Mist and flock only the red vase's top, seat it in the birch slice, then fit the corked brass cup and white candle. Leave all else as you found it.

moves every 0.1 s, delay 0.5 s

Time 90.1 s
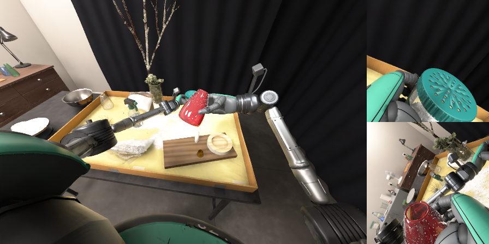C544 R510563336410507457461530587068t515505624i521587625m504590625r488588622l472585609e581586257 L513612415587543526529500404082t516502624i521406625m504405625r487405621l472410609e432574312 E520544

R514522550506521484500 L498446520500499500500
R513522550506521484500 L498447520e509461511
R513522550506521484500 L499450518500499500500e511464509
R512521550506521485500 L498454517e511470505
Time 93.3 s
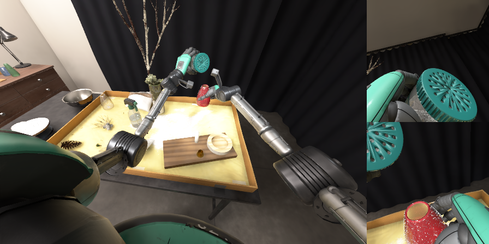C544 R529594403437565543557501582068t515505624i521587625m504590625r488588622l472585609e566566279 L517557424560524576492597476082t515502624i521406625m504405625r487405622l472410609e455583307 E520544

L509482485541501522500
L509485486540501522500
L508489487534501519500
L506489489525501514500
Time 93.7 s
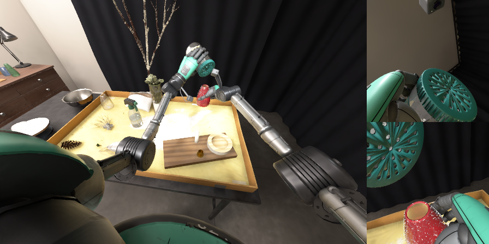C544 R529594403437565543557501582068t515505624i521587625m504590625r488588622l472585609e566566279 L523552414556496583463588530082t515502624i521406625m504405625r487405621l472410609e462584304 E520544

L509475491514501508500
R500499499 L511462492e490490509
L509487494e491497504
L503528498
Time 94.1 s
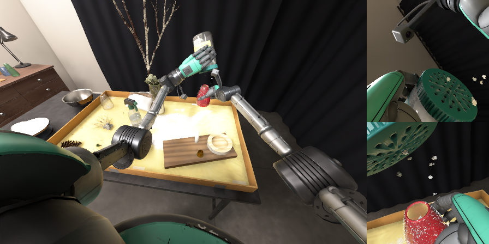C544 R529594403437565543557501582068t515505624i521587625m504590625r488588622l472585609e566566279 L527546408562470573442545568082t515502624i521406625m504405625r487405621l472410609e460578310 E520544

L499517506
L498476512
L498482510
Rt501524498i500487499r500497500l500499500 L498523503
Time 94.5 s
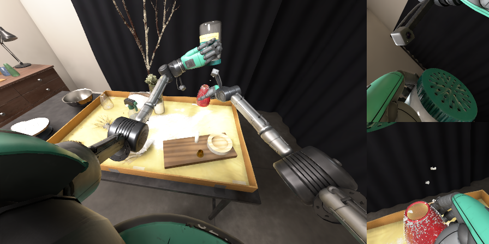C544 R529594403437565543557501582068t515505624i521587625m504591625r488588622l472585609e566566279 L530535404565464567439527575082t515502624i521406625m504405625r487405621l472410609e457573314 E520544

L494516500
L488475501
L489483501501500500500
L494524498
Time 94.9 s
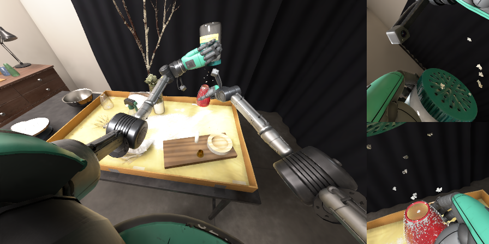C544 R529594403437565543557501582068t515505624i521587625m504591625r488588622l472585609e566566279 L530536407565464566439527575082t515502624i521406625m504405625r487405621l472410609e457569316 E520544

L497516494
L496476489
L496483490
L498524493
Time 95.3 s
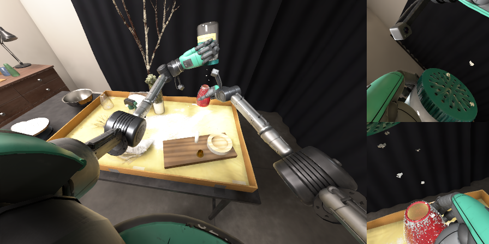C544 R529594403437565543557501582068t515506624i521587625m504591625r487588622l472584609e566566279 L527536408565464566439527575082t515502624i521406625m504405625r487405621l472410609e455570316 E520544

L504515494
L509476492e503502499
L509484493
L505524496
